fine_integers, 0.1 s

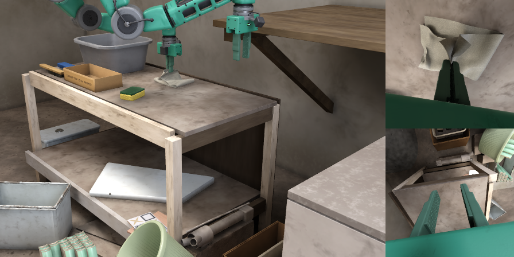R 230 -427 872, 0 0 -100, -100 -8 0, 41. L 421 162 682, 0 -1 -100, 11 -99 1, 3. Base. Camera -851 -1354 1181, 64 68 -36, 73 -68 0
22991,-42710,87227,-23102,21266,42,4054,42090,16159,68166,31302,1702,-26,335,0,0,0

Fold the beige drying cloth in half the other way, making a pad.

23000,-42726,87235,-23100,21278,8,4054,41838,17568,66536,31331,1714,-2,510,1,-4,0
